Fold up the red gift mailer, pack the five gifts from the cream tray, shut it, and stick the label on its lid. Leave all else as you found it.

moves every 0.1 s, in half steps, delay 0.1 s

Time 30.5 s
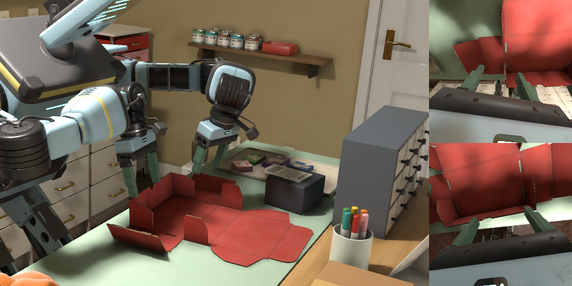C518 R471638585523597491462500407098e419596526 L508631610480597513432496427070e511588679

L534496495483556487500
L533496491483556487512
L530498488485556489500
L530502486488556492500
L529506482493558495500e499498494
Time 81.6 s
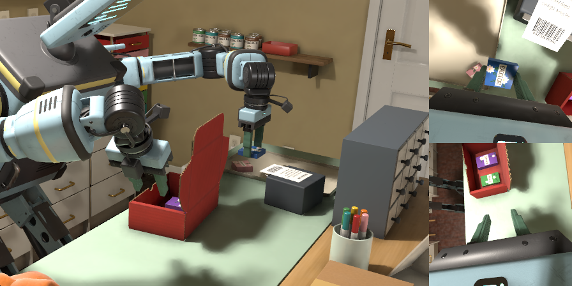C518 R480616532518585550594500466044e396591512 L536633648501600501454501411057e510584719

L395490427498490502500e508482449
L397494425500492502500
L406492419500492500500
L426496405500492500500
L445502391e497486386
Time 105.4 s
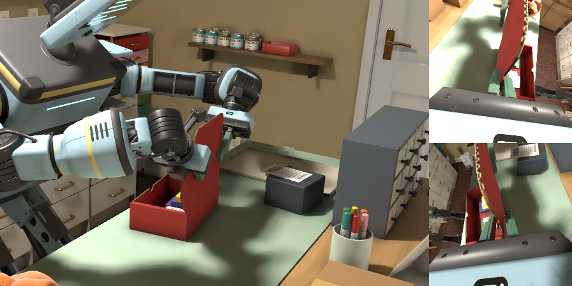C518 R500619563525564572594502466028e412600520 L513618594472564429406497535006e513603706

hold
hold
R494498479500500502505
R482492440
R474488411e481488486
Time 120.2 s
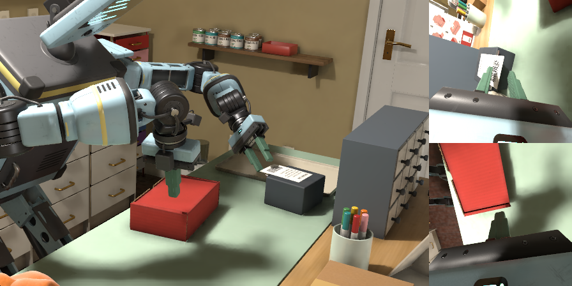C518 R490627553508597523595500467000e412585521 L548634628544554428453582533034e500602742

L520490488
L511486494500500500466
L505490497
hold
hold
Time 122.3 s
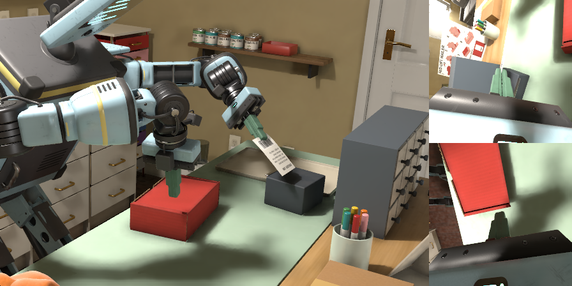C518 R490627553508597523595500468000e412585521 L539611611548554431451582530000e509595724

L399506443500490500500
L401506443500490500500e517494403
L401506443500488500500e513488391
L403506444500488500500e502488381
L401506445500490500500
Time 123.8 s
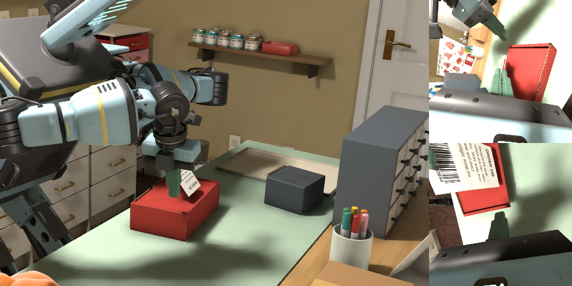C518 R490627553508597523595500468000e412585521 L485614580561554442446582519000e507592664

R513502534 L501536496e502514502
R516502540 L498544498e500518498
R513502534 L492544500e497522495
R512500528 L486544503e494524491
R509502523 L482542504
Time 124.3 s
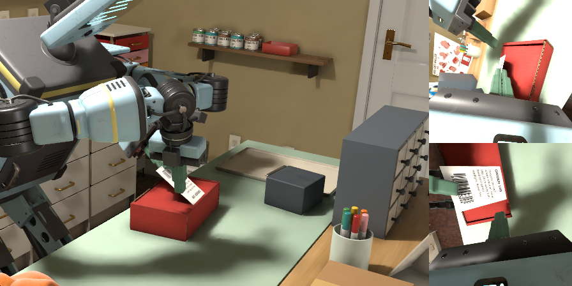C518 R493627560508597523595500468000e416585524 L485623580562554443446582519000e507597664

R508502517 L485542505
R508502519 L489536504
R514508538492500502500 L495522503
R522518559486500503500e541488541 L498508500
R522532559487500505500e541496543
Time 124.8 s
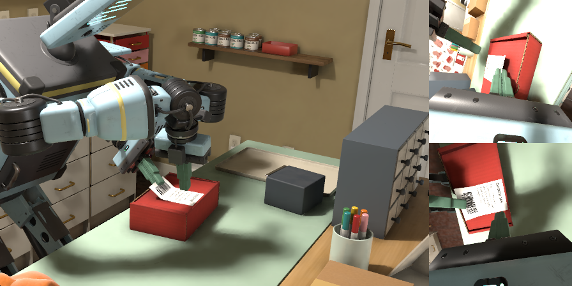C518 R496628567507598521595500468000e421585528 L482633581562554442446582519000e506602662

R514544540491502504500e533510532
R506544519e517516515 L500500500
R503532505498500498500 L500498500500500500514
R500522500 L500500500500500500512
L499496504500500502504
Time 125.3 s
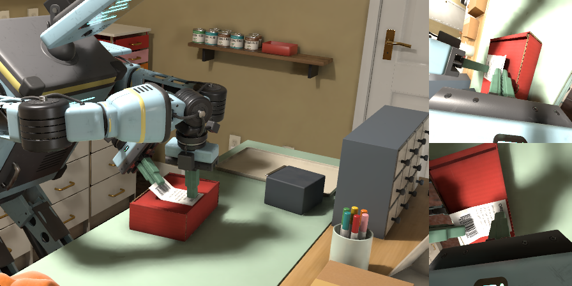C518 R499638577505599513594500467000e427586535 L482633581561554442446582519010e506602662

L498490531501500506500
R500510500500500502500 L500482561504500511506
L517476574508500521500e530486578
R500508500 L538474574510500531500e531482604
R498492500 L548474574513498534500
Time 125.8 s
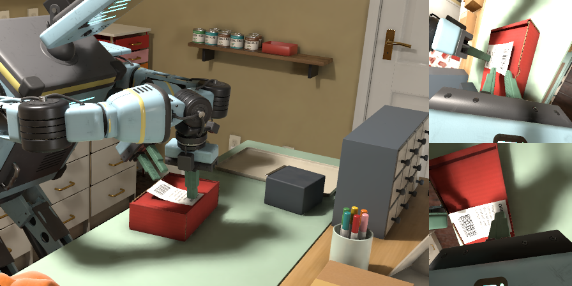C518 R499638577505599513594499467000e427587535 L482629592556561444439576521020e510601672

R493474504500500500528 L550472577513500534530
R466472513 L554470577511500533500
R439486523 L558470576510500531500
R435506521e469498468 L559472572510500527500
R448520517e476500474 L559472568509500523500e487484595
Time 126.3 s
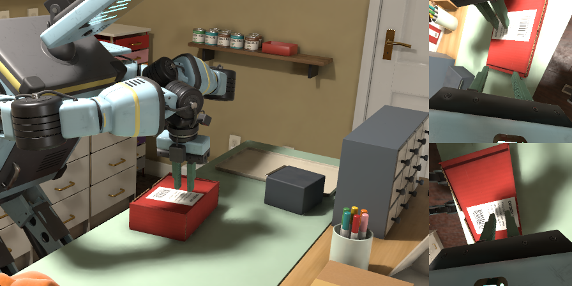C518 R492634579505599513594499467027e424585532 L496621612535580452419552528050e513598703

R471528510 L548478554508500519500
R491526504 L534482536505500513500
R498522498 L518494519
L507498507
hold
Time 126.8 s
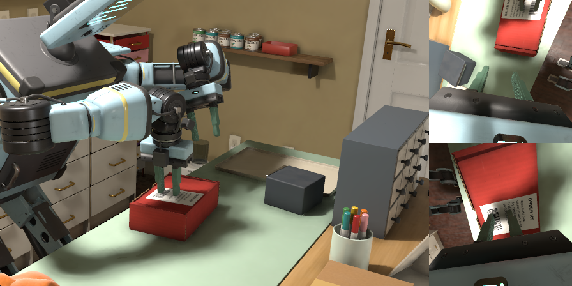C518 R485638582506599513594499467028e420586528 L507616625522587456413538531050e511595719

hold
L500502498
hold
hold
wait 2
L504500497
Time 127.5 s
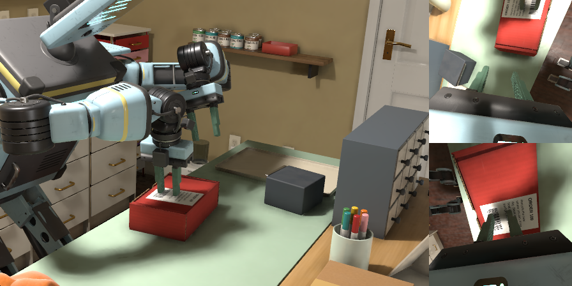C518 R485638582506599513594499467028e420586528 L507616625522587456413538531050e511595719

hold
L502502500
hold
hold
R500488498
R499462494501500504522
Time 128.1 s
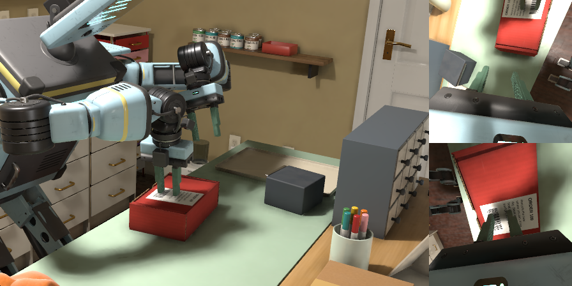C518 R485638582506599513594499467028e420586528 L507616625522587456413538531050e511595719

R492440473502504502500
R483438446504510501500
R476450421504516501500e445478462
R473464408505520503500e439484459
R470472404507520503500e439492461
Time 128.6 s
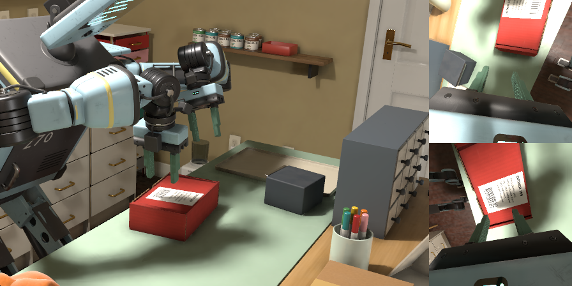C518 R481625568505599515591501459050e414581523 L507616625522587456413538531050e511596719

R470472402507520503500
R470472402504520501500
R473474408504518501500
R477482427504514501500
R484488450502512502500
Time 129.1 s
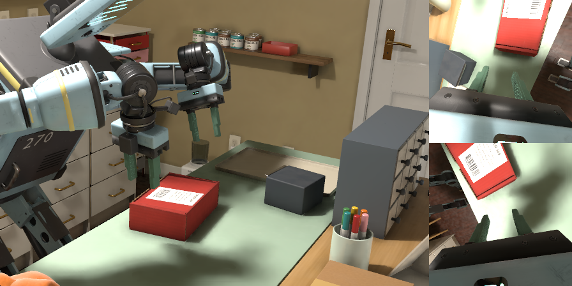C518 R474617543507598519582505443050e398580514 L507616625522587456413538531050e511595719

R493494475500506502500
R498496492
hold
R500500500
hold
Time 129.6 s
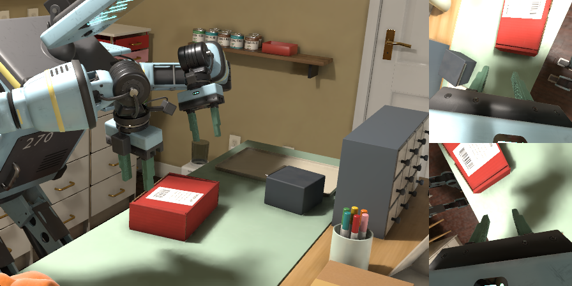C518 R472616538507598520580506440050e395581513 L507616625522587456413538531050e511595719

hold
hold
hold
hold
hold
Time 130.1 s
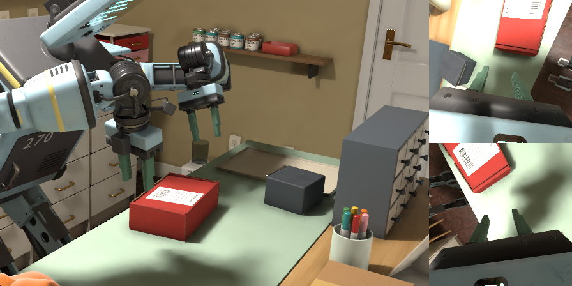C518 R472616538507598520580506440050e395581513 L507616625522587456413538531050e511595719

done
